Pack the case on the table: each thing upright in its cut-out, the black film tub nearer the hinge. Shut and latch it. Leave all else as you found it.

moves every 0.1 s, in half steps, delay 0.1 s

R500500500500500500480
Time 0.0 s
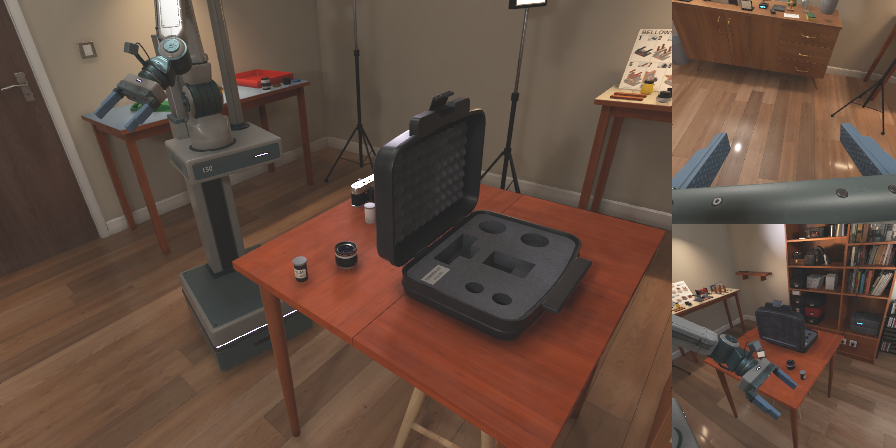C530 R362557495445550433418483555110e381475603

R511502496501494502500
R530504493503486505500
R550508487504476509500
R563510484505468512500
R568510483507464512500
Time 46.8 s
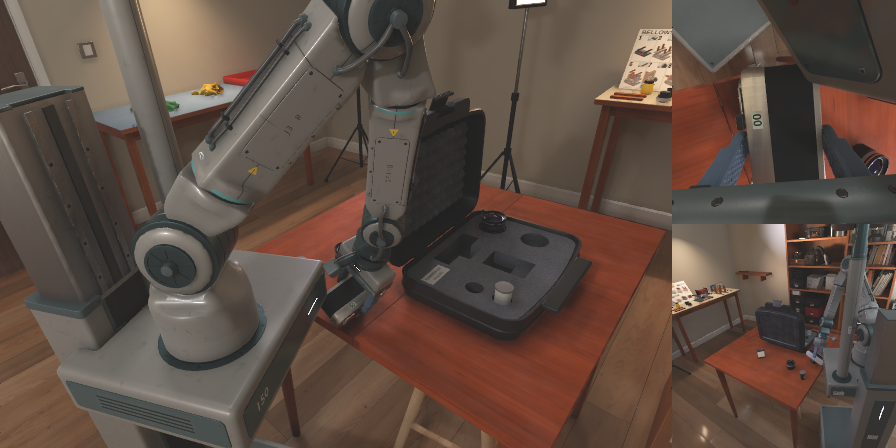C530 R499637422478592531441462571071e509501373

R526494488469506482500
R533490483469506482500
R537486476468506488500
R540482468467504492500
R551478459469500491500
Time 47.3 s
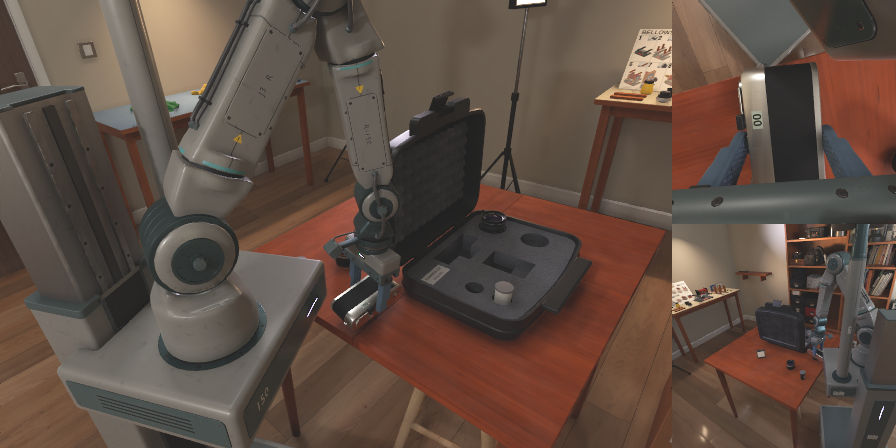C530 R507635418492600504442493581071e491493402

R557482450472494487500
R565490443475486484500
R570494440476482480500
R574496439478480478500
R572496437478478480500
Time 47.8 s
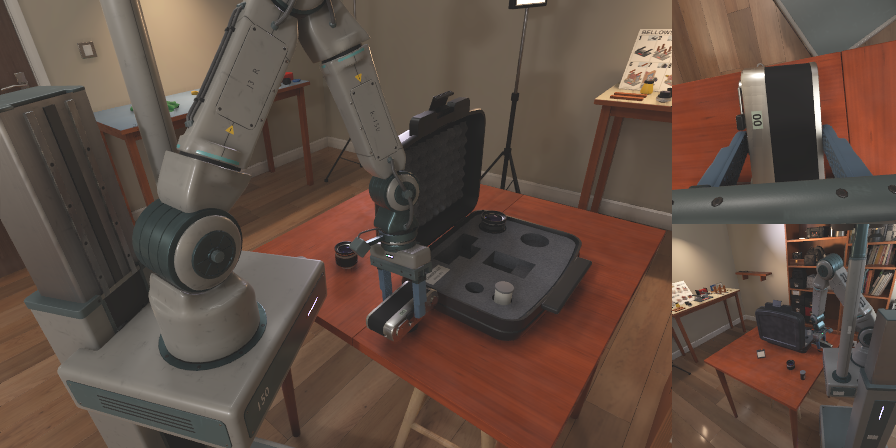C530 R524633404508598480435521573071e483495417

R572498437478478480500
R572498439478480480500
R572498439478480480500
R574498437478478480500
R572500437478478480500
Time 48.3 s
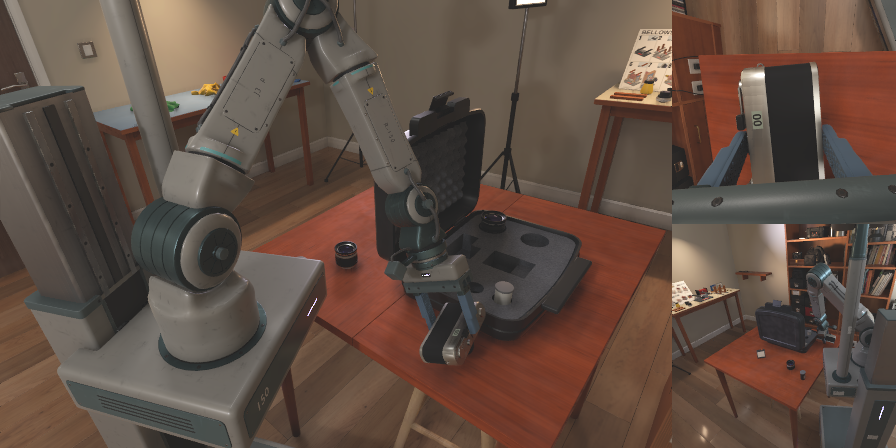C530 R544632388531588465429546553071e485504429

R572500439478480480500
R571500441478480480500
R567502444480480481500
R555502451483484484500
R539500464486488489500
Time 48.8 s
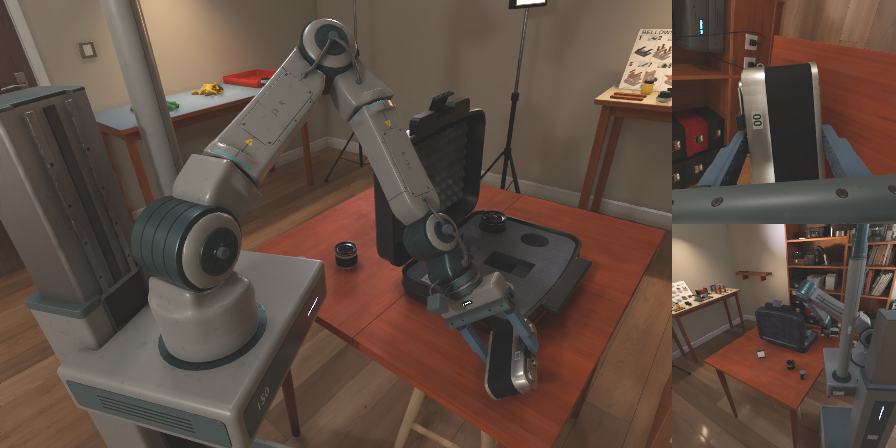C530 R564633373554574459431567529071e492523441

R520500478
R505498489497498497500
hold
R498498500
hold
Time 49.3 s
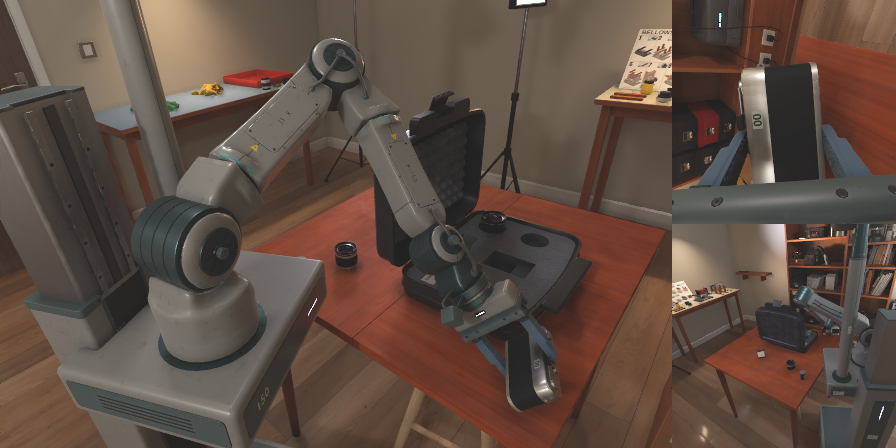C530 R568633369559569458433571523071e495531444

hold
R498498500
R498500500
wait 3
R498504500
R498510500
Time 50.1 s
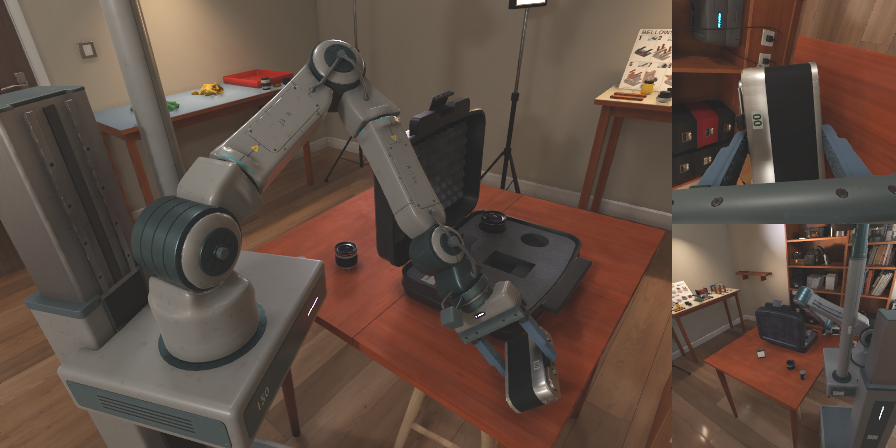C530 R568634369558569458433571523071e495532444

R500508500
hold
hold
R498500500
R498504500
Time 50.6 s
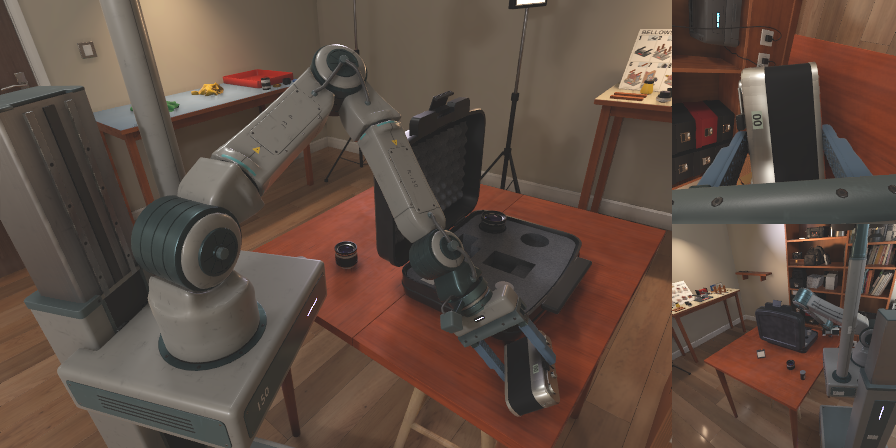C530 R568635369558569458433571523071e496534445

hold
hold
R500504500
hold
R500506500501500502510
R500506500501500502506
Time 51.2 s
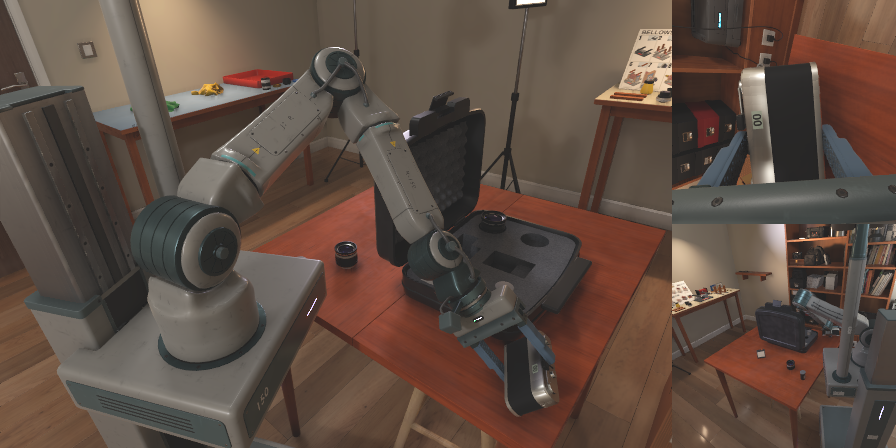C530 R568635369559569457434571523071e495535445

hold
hold
R500498500500500500509
hold
hold
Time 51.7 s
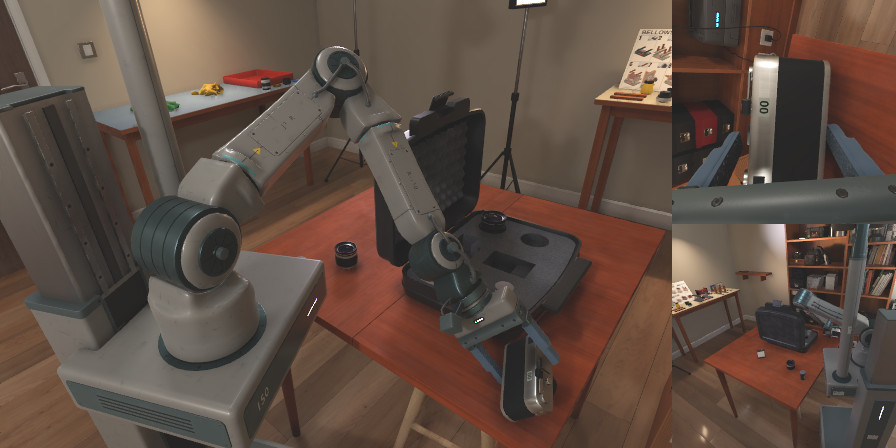C530 R568636369559569458433571523086e496535445

hold
R500500500500500500510
hold
R500500500500500500509
hold
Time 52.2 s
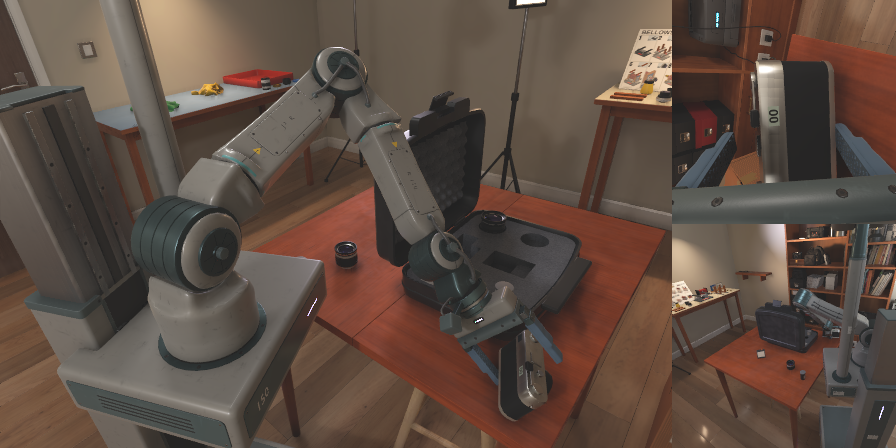C530 R568636369558569458433571523106e496535445

R498500500500500500504
hold
R496500501
R493500503
R491500502
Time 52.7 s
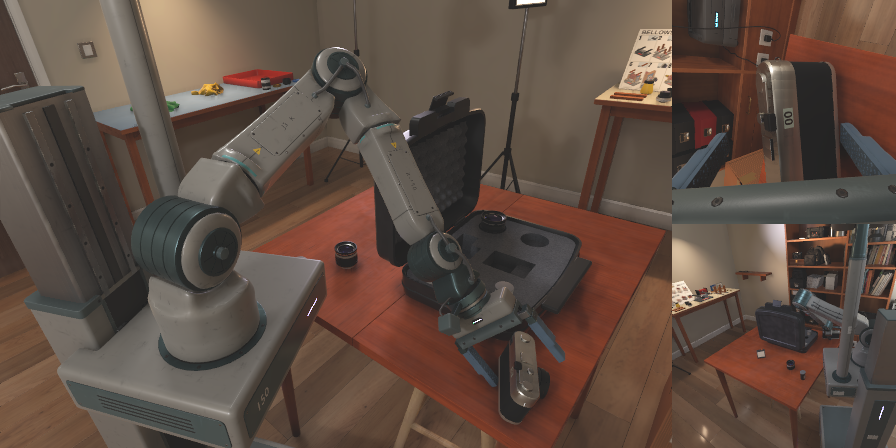C530 R567637369558569458433571523110e496535445

R491500502
R491500502
R489500504
R484498507
R482496508
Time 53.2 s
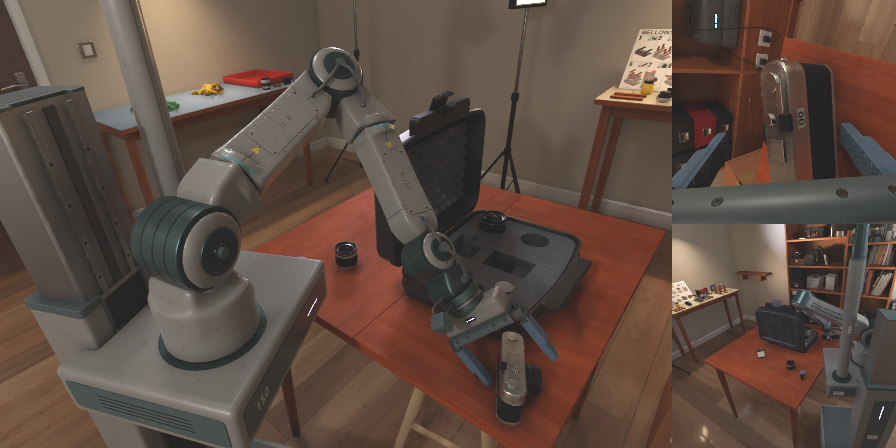C530 R564637370558569458433571523110e494535446

R480490508
R479480510
R480470514
R480468516
R483472512
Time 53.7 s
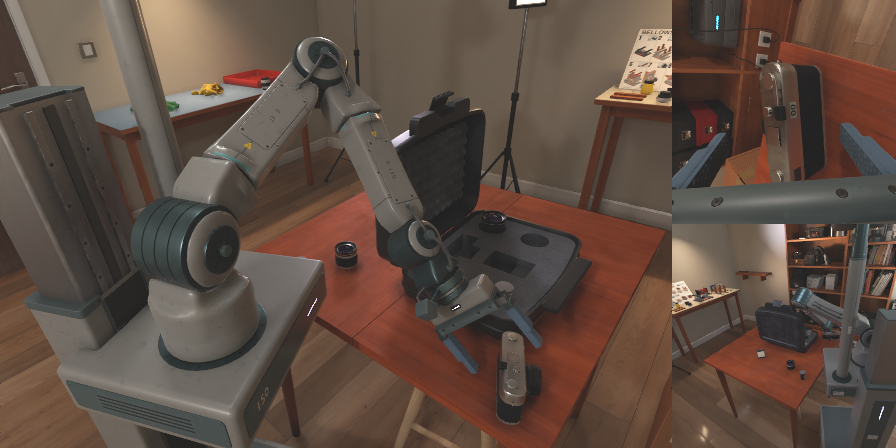C530 R558631374558569458433571523110e486529448

R490482508
hold
hold
hold
R503496497507498504500
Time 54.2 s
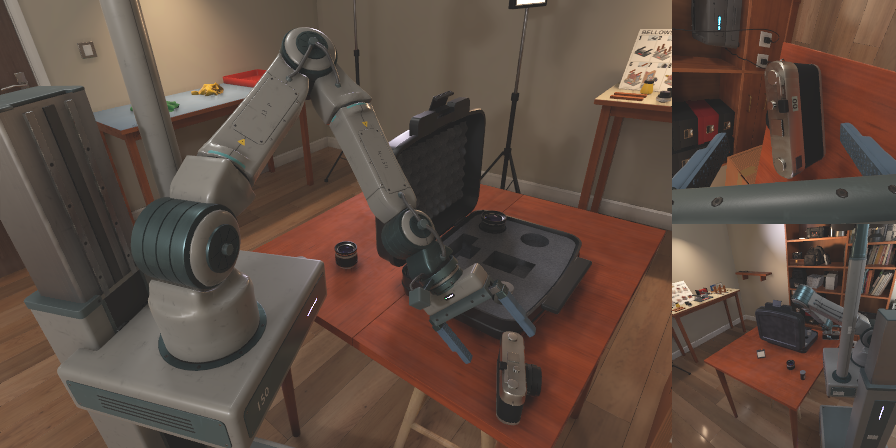C530 R557628375558569458433571523110e483526448

R505490495514496510460
R506486491521496515460
R506484491524494520460
R508482492526492520488
R508480492528492519500
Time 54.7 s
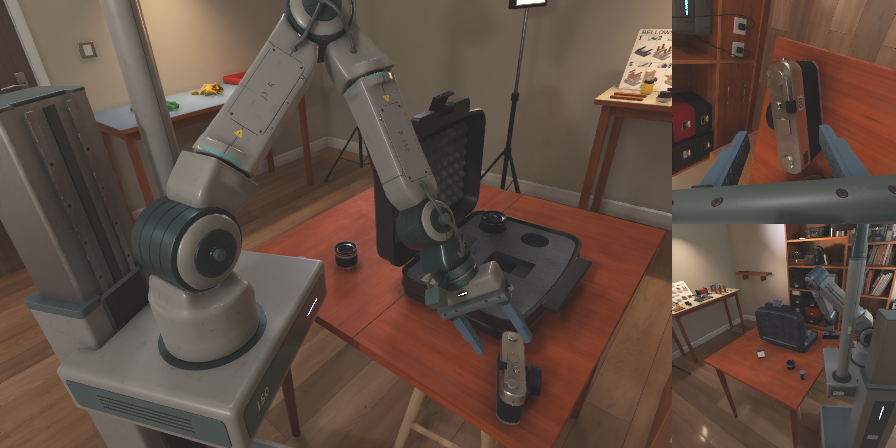C530 R558625373549584475422555531066e493503419

R506482493523494516500
R506484493518496512500
R502492499514496511500
R503490495514496511500
R503492495514496511500
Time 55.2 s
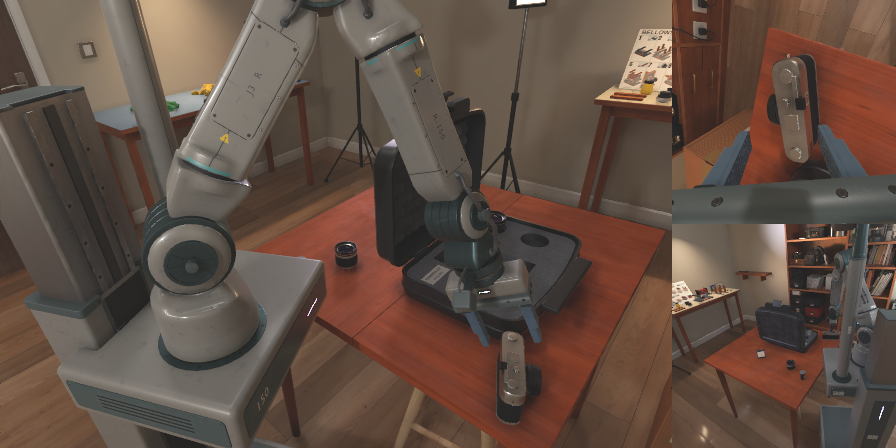C530 R559622372539591490415540535066e495492390

R505490495512496509500
R503492497512496509500
R502492499514496510500
R503494497518496512500
R505494497523494518500
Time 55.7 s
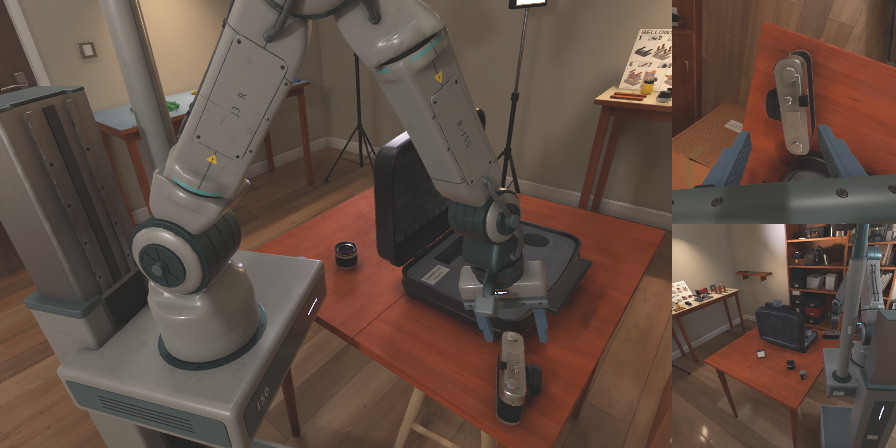C530 R561619370530595502411528536066e494491362

R505498497526494520500
R505504497528494521500
R501512502525494518500
R499518504518494512500
R499514504510496509500
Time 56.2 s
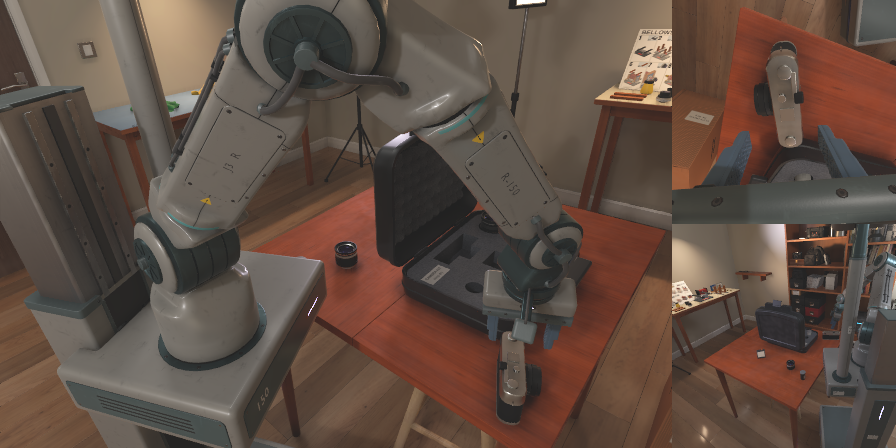C530 R561621370512596524406503534066e496501334

hold
hold
hold
hold
R500504500500500500490
R500518502
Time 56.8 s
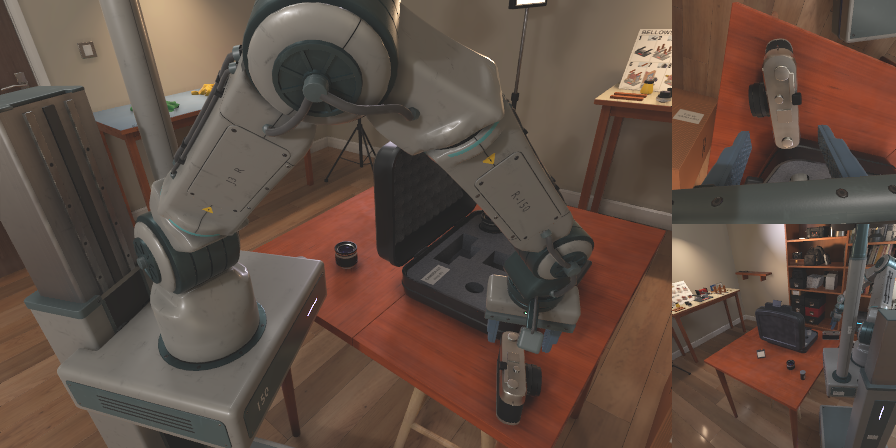C530 R561622370509596527405500533066e497505330

R499534504
R499542506
R501544506
R501540504
R501532502
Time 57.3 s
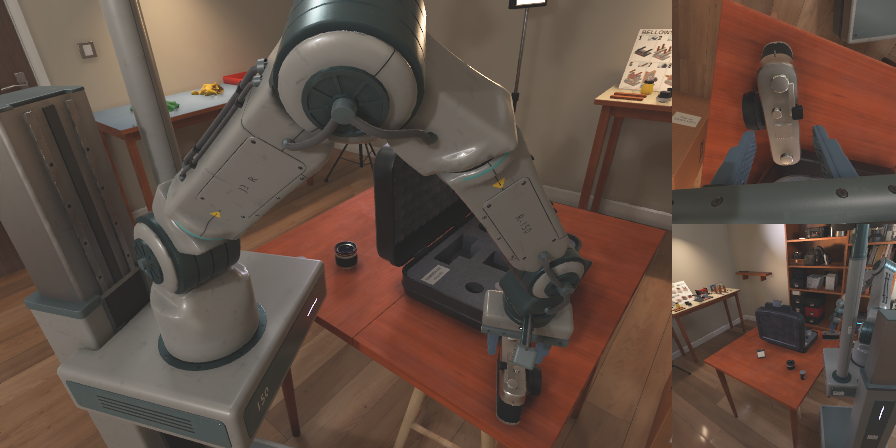C530 R561631371509596527405500533056e502510330

R501516502
hold
hold
R498498500500500500460
R498500500500500500460
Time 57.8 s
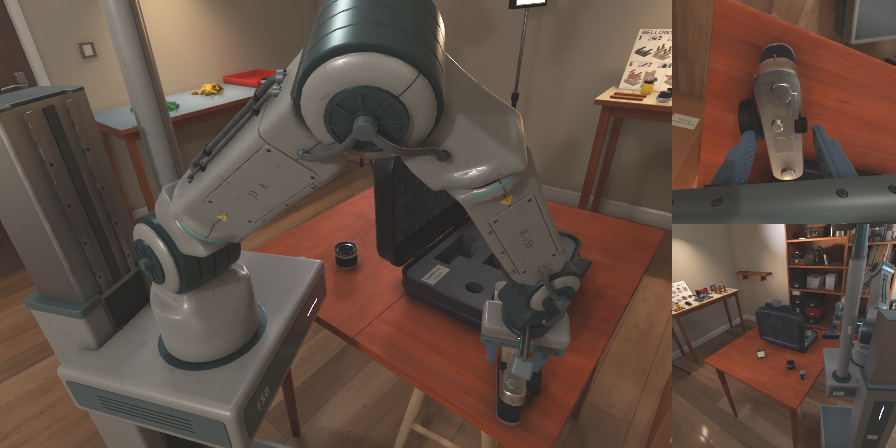C530 R562635372509596527405500533056e505512330

R500500500500500500460
R500500500500500500490
R500496500500502500490
R500472500500502500490
R501440502500502498500
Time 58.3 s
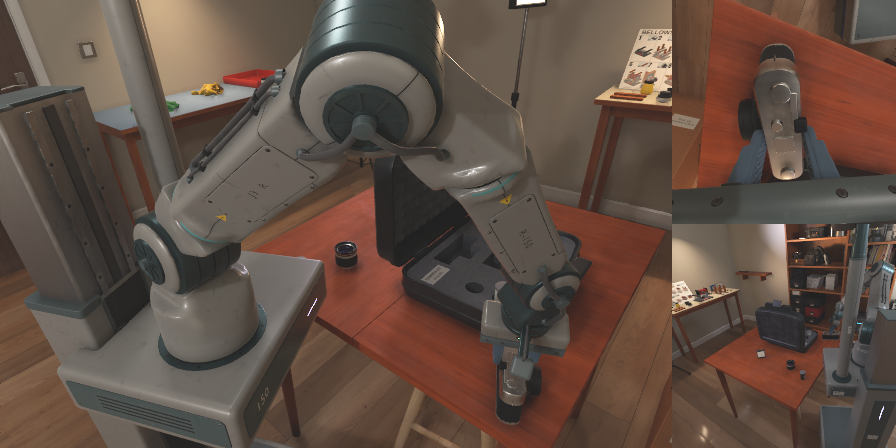C530 R561635372509596527406500533036e505512330

R501412515500506498500
R501398531500508500500
R503408556500510500500
R506428579500514500500
R506458598500514500500
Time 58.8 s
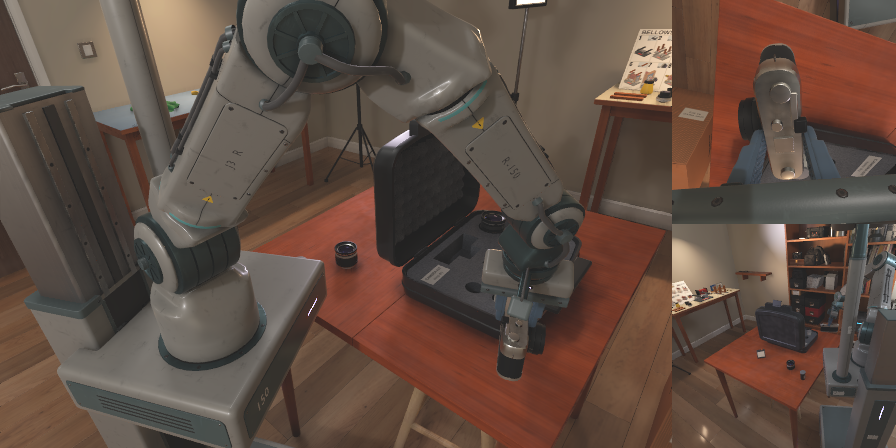C530 R562614379511596527408500539036e495499337

R506478606500512500500
R505490610500512500500
R507494611500514498500
R507498611500514500500
R507496609500512500500
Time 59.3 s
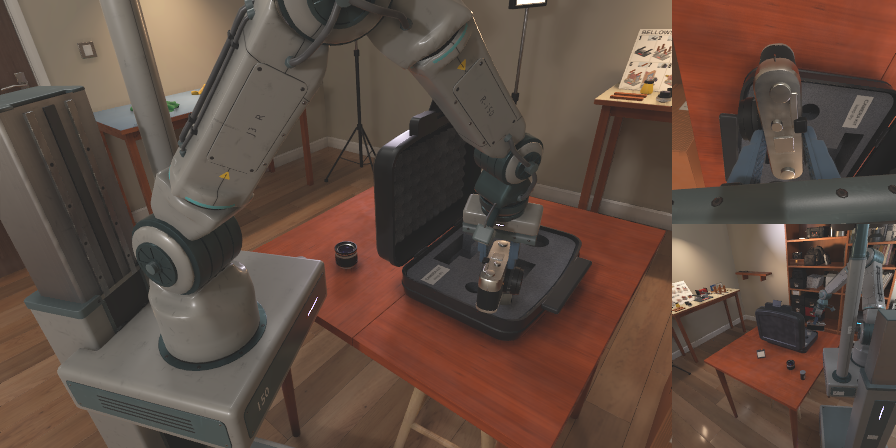C530 R563608411515596525414500552036e500495361

R505496608500512500500
R505496608500514498500
R505498610500514498500
R503502610500512500500
R498514604500512500500
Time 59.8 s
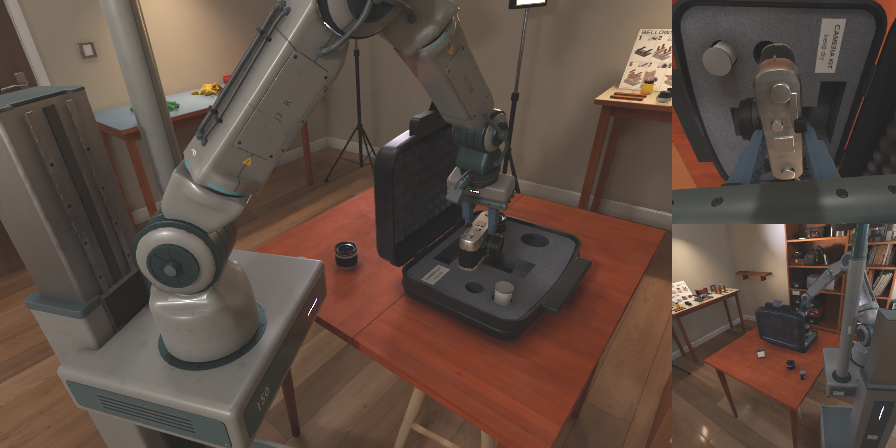C530 R565608438518596523421500561036e503496379

R494524597500512500500
R489532573500510498500
R485532546500506498500
R488520518
hold
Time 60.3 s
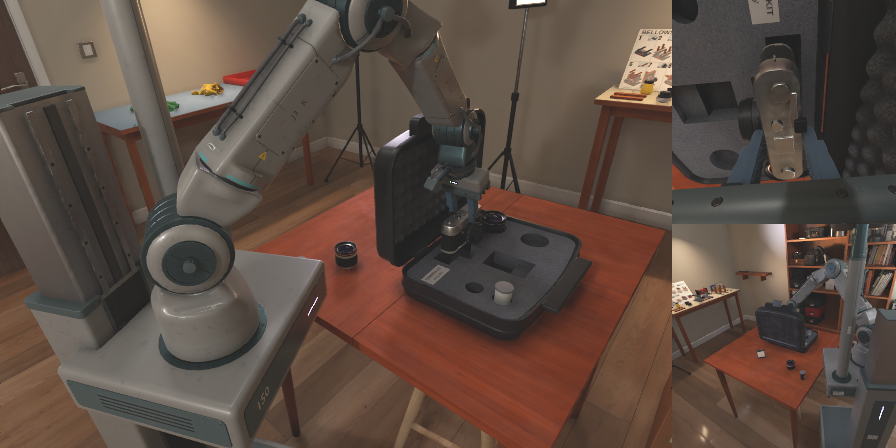C530 R563616461520596521427500569036e506503399

hold
hold
hold
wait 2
R500494500
hold
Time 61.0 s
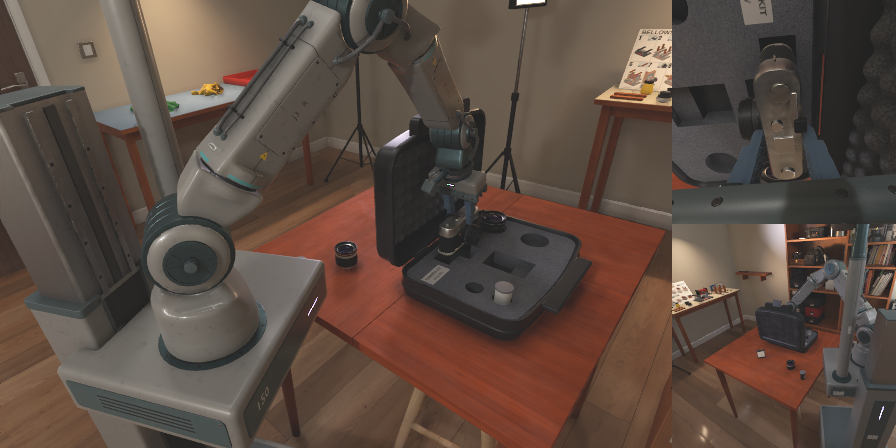C530 R562617461520596521427500569036e506503399

hold
hold
R498506500
R496516499
R496522499
R498524501
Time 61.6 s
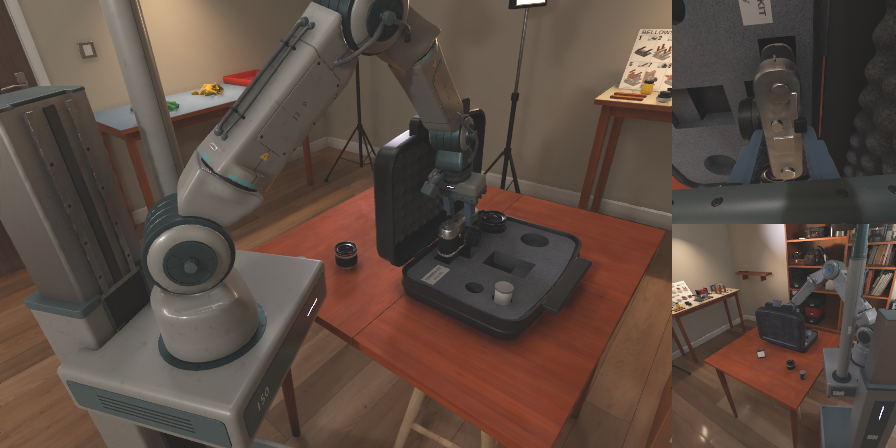C530 R562619461520596521427501569036e507504400

R498542500
R498560500
R499552498
R498526500
R498506500
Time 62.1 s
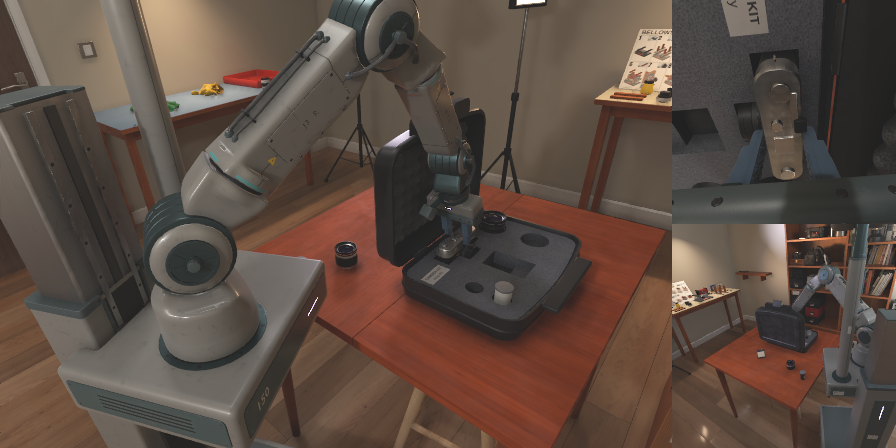C530 R562632461520596521427500568036e511510405

hold
hold
R500498498500500500514
hold
hold
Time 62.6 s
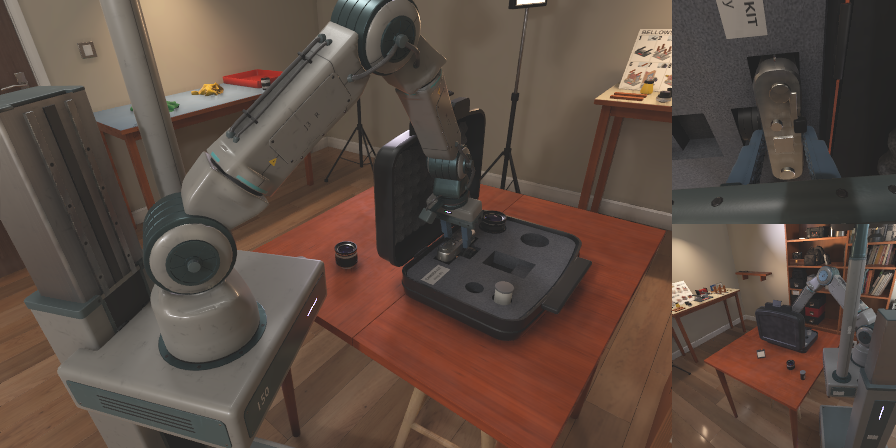C530 R562633461520596521427500568050e511511405

R498502500
R498498500
R499474498
R496444493500502500540
R487422476500506502500
R477416458500508502500
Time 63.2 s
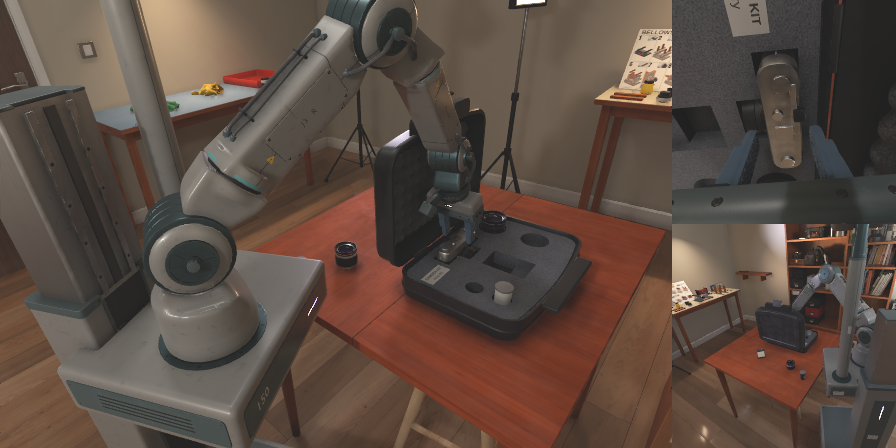C530 R562627461521596521428500569051e509507403

R466432436500508502500
R456456418498510501500
R451478410498510501500
R448492408497510503500
R441500408497512505500
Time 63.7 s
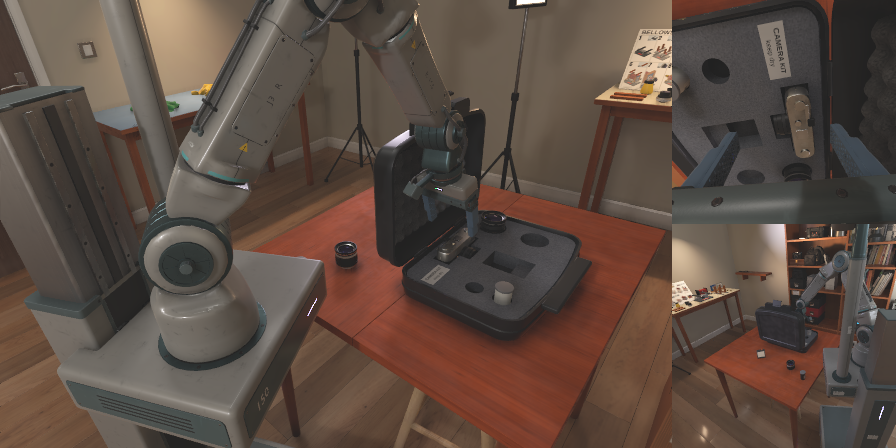C530 R552612442521596518434500575090e495492390

R434500413496512507500
R422500422493512513500
R410500436490514516500
R401502458488514518500
R393500481485516519500
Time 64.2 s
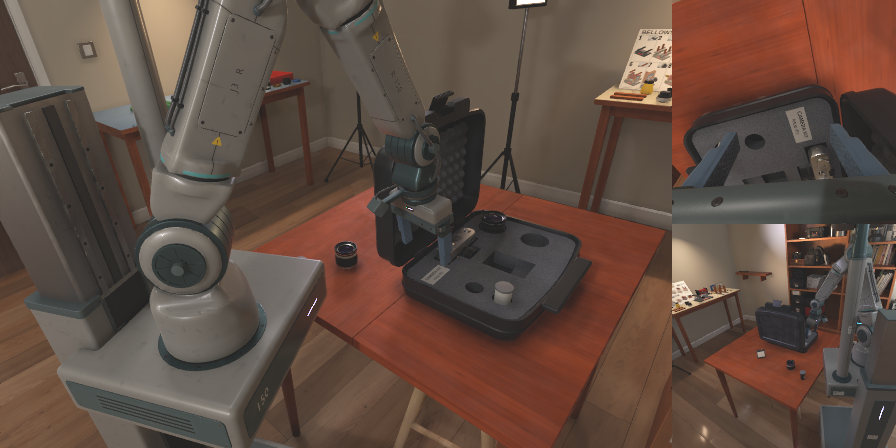C530 R532612420514598511443499582090e482484382

R393500508481516518500
R397500529480512514500
R404500549484510507500
R414500562488510499500
R423500572491510494500
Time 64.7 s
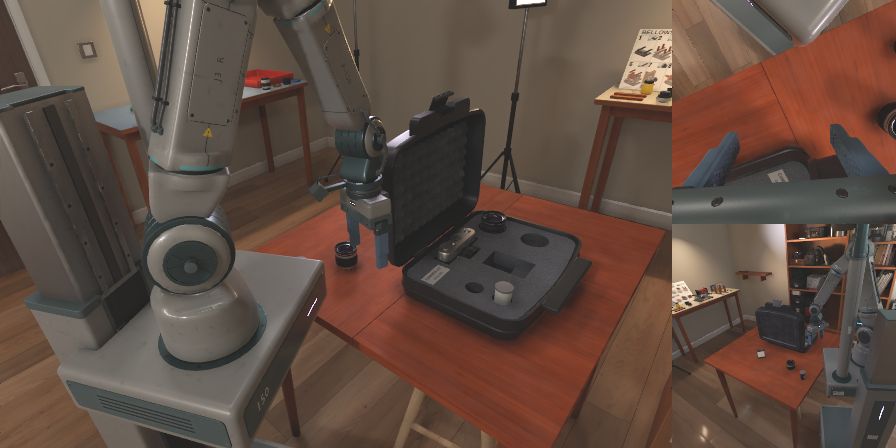C530 R504612423503600495454506589090e471480389

R434500581496510489500
R446500590506512485500
R457500597511514486500
R478500604515514487500
R499500609515514489500e509518549
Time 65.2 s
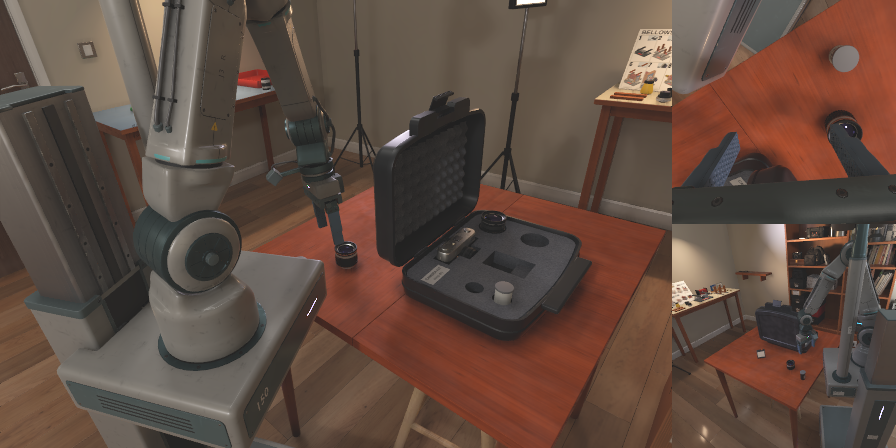C530 R487612446512599494465510593090e465482401

R520500605514514493500
R538500601511514496500
R554500593509514498500
R566500585506514499500
R577500576504512501500
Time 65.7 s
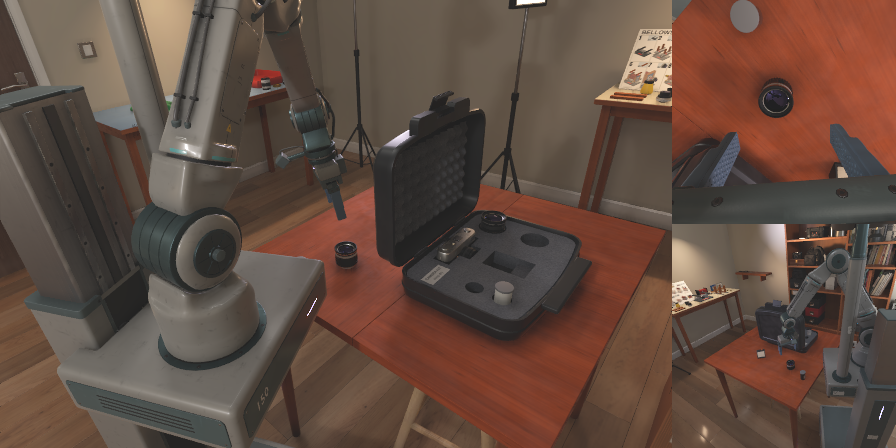C530 R493612474518598503478501598090e471489415

R582500571502510500500
R585500567500510500500
R586500563500510500500
R586500563502510500500
R586502563502510500500
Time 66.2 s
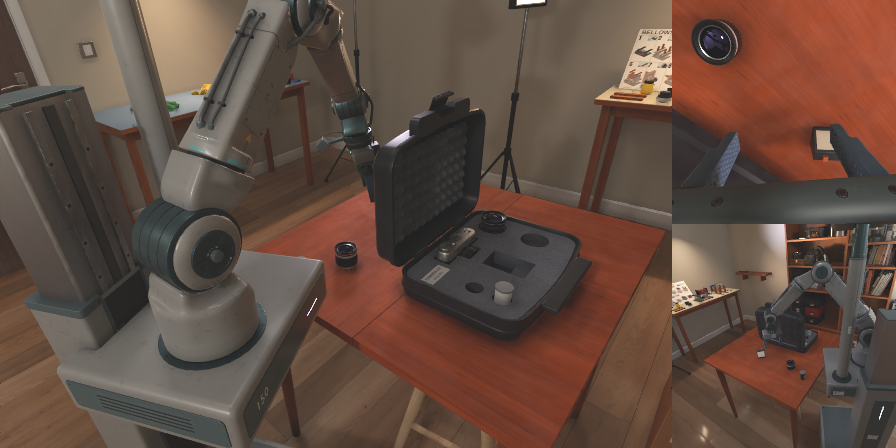C530 R515612494518598501489501599090e483501426

R586508563501510502500
R584516563500510502500
R575536557500510500500
R563556548502510500500
R541560528502508500500
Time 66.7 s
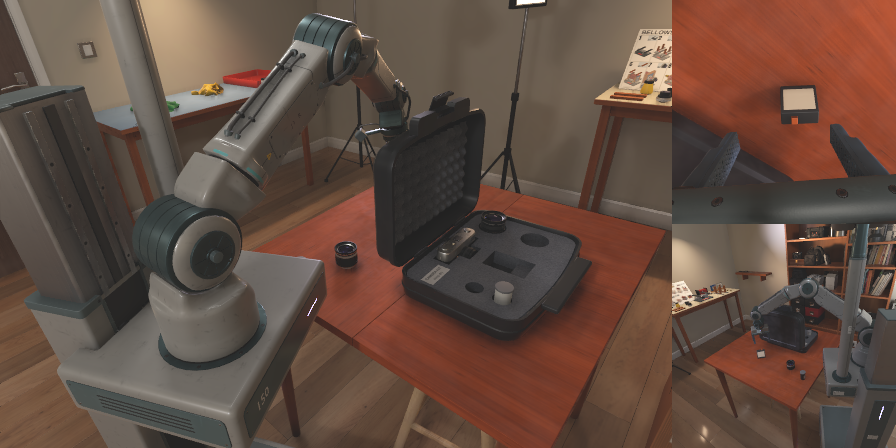C530 R539618512516599499499501600090e496528441

R520552513
R505530505
hold
hold
hold
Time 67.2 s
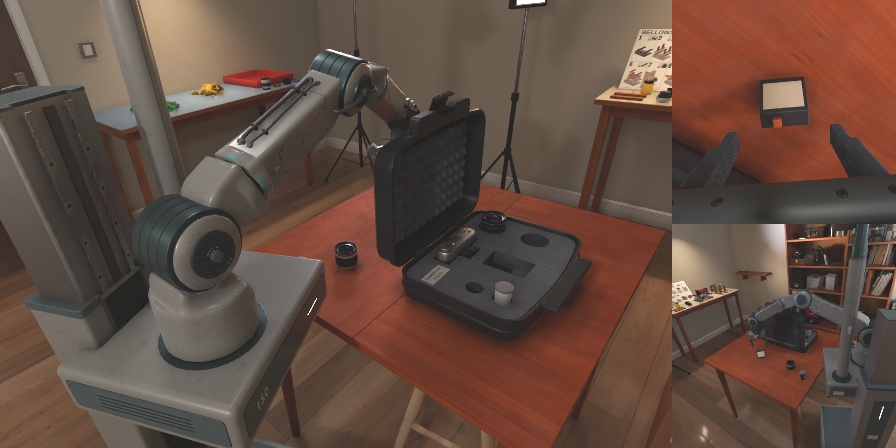C530 R544627515515599500502500600090e498535443

hold
R502516500500502500490
R501532502
R501544502
R502544500
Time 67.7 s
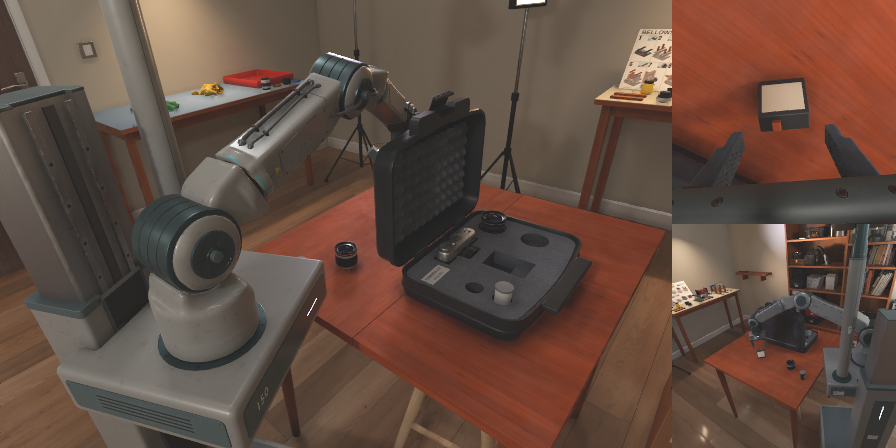C530 R544631516515599500502500600080e499538445

R502538500
R502530500
R502516500
hold
hold
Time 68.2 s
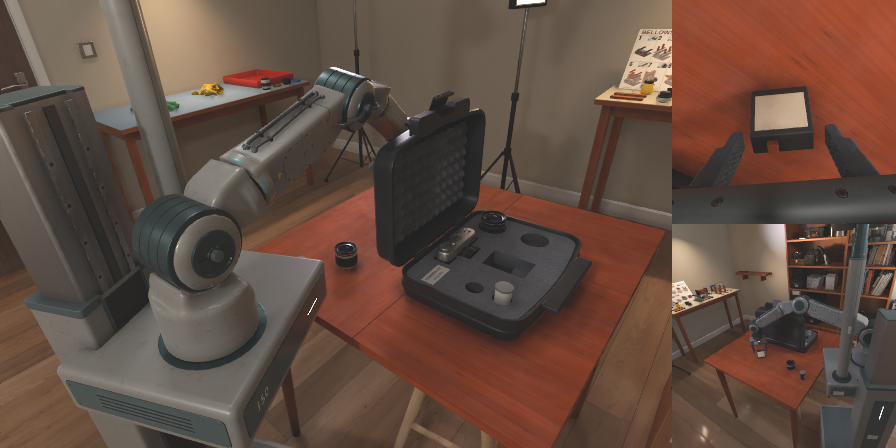C530 R544639516515599499502500600080e499543446

R499500498500500500460
R499500498500500500460
R500498500500500500460
R500498500500500500490
R500494500500498500490
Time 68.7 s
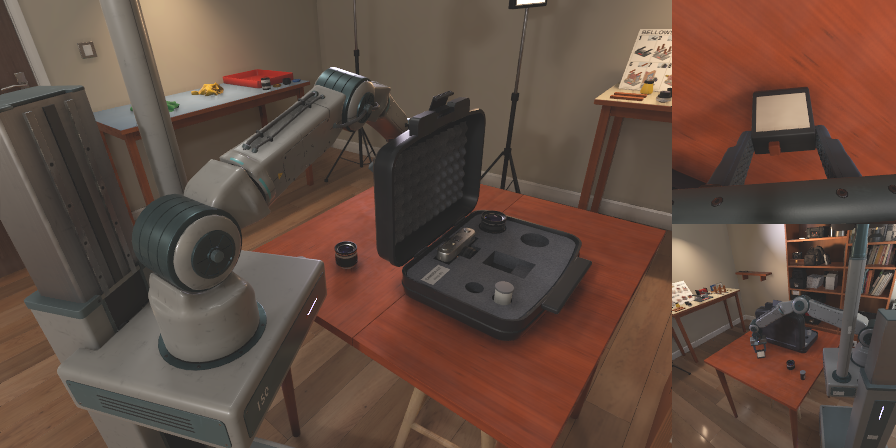C530 R544640516515599499502500600059e499543446

R500470500500498500490e502484490
R500440500500496500500e500466484
R500410500500492500500e495450478
R500394500500486500500
R496388493500484500500
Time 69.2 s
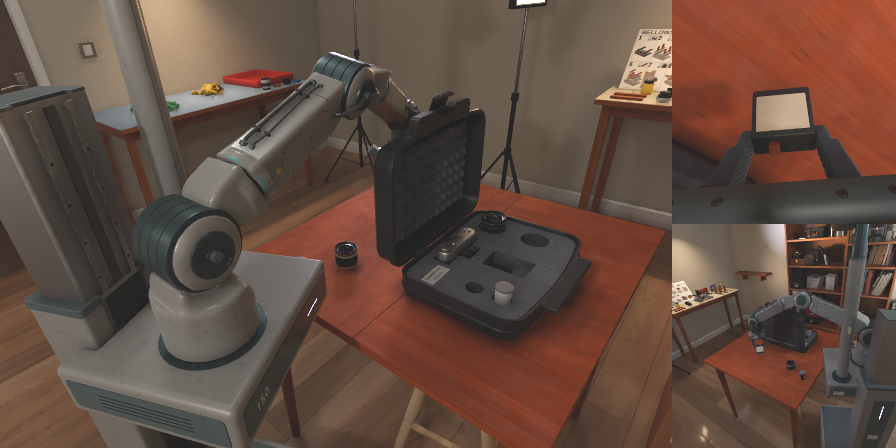C530 R544625516516599500497500600059e499536443

R487392487500482500500
R470402470500478500500
R453418454500472500500
R439442436500470500500
R429466428500470502500
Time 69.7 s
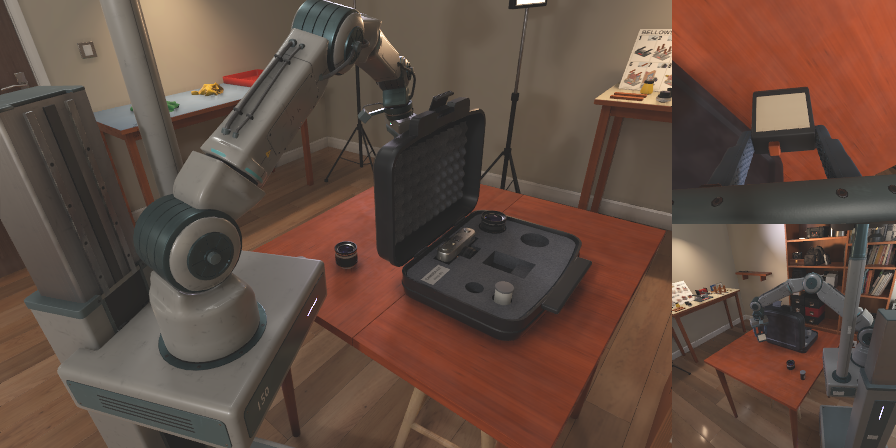C530 R537599508516599504475500597059e494515432

R424486422500472502500
R422494422500472500500
R420498420498472500500
R420498420498472501500
R422500420500472502500
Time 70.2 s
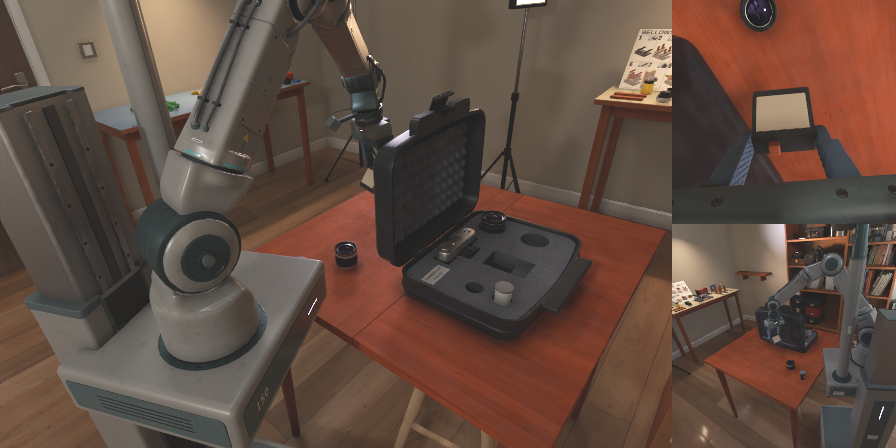C530 R516597486514599508450500587059e484493413

R424500421500472502500
R425498417498470501500
R428498413495468503500
R435500409492468506500
R442500406492468508500
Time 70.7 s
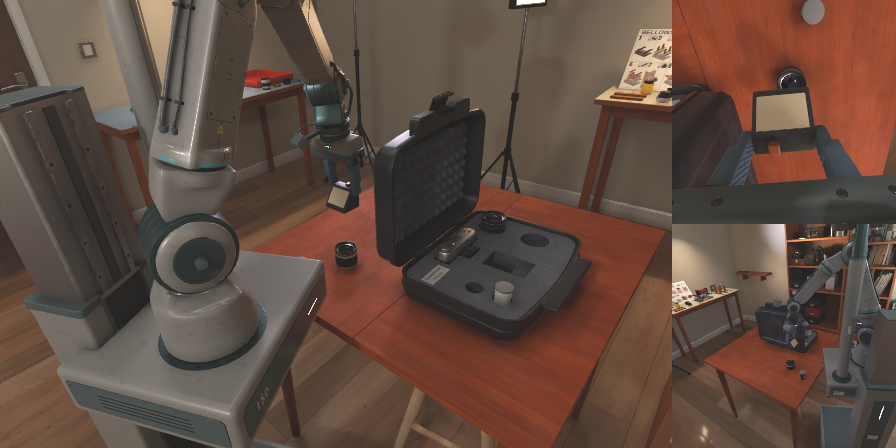C530 R496597463510599510428501569059e470482396

R453498403489466510500
R466498402487466513500
R484498404488466516500
R502498406492466519500
R524498405496468518500
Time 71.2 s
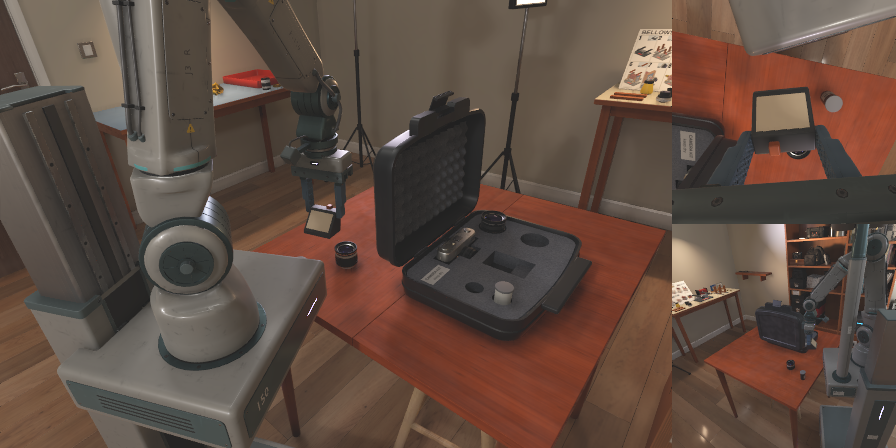C530 R487597437498600502410497543059e456476384

R548498411503468515500
R568500421510468509500
R585500438516468502500
R594498456516468493500
R601498474515468489500
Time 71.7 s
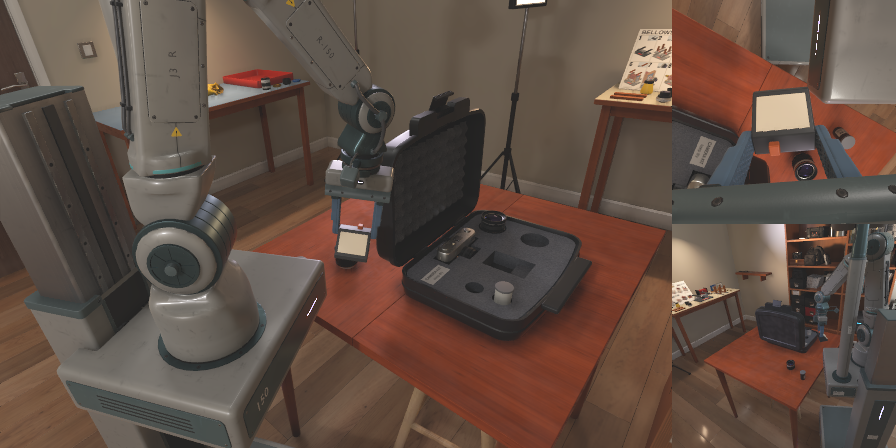C530 R504597416489599507402488514059e457476379

R604500494513466487500
R609500509511466486500
R609500524507466489500
R607498533504466493500
R603500545503468495500
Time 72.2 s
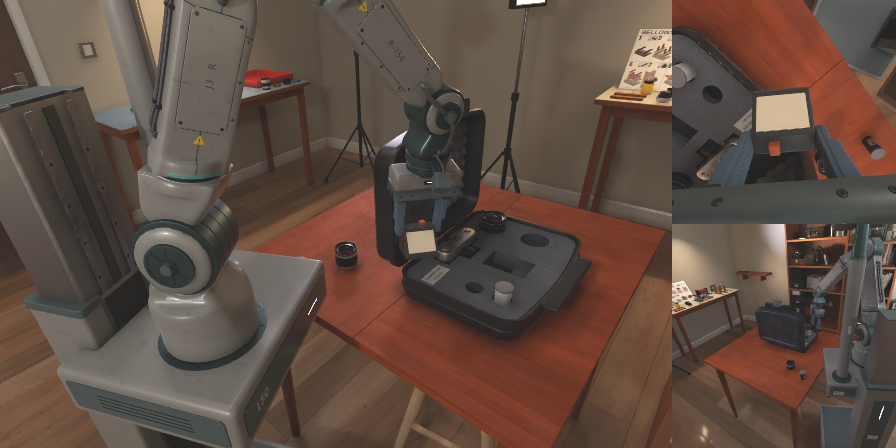C530 R532597417495599514402498481059e476481375

R599500552503468497500
R593498557502470499500
R593500561500472498500
R590504562500472498500
R588510562500472500500
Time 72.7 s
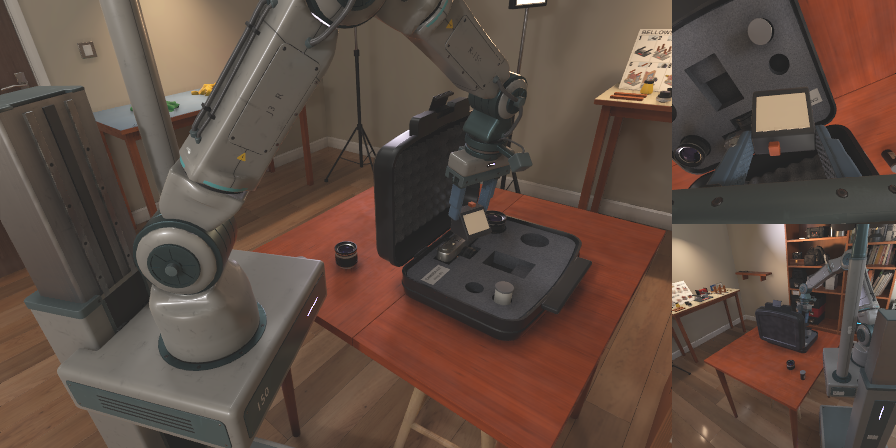C530 R559597432492599514411500454059e500493378

R583528559500470500500
R574550552502470499500
R554576539502474499500
R535590527500478498500
R516582512500484498500
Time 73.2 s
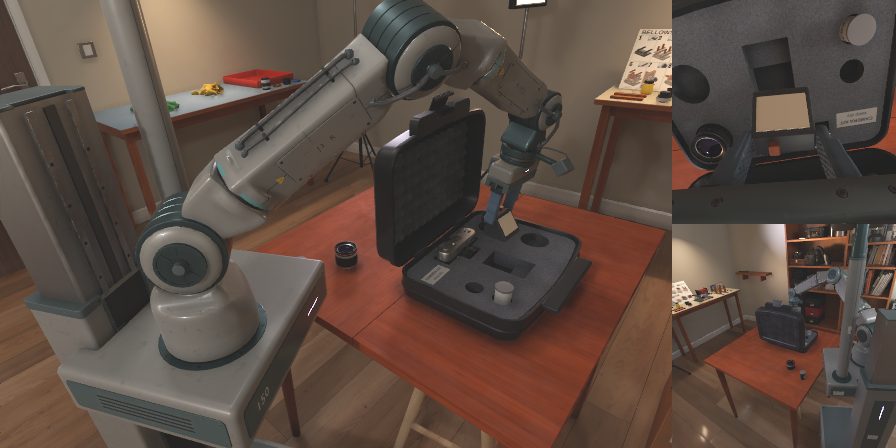C530 R578610446489599511427499432059e520515388

R503562505500490498500
R500532500
hold
hold
R499498498
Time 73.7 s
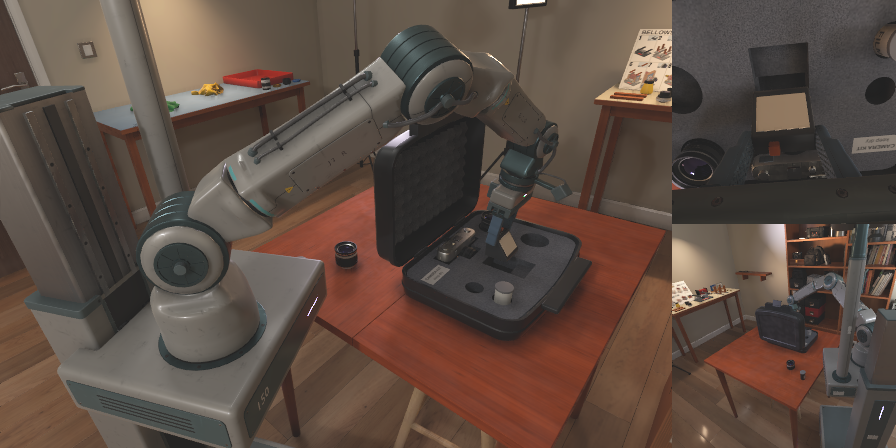C530 R579622447489599511431500427059e525524391

R499500498
R500510498
R500520498
R500524500
R498524500
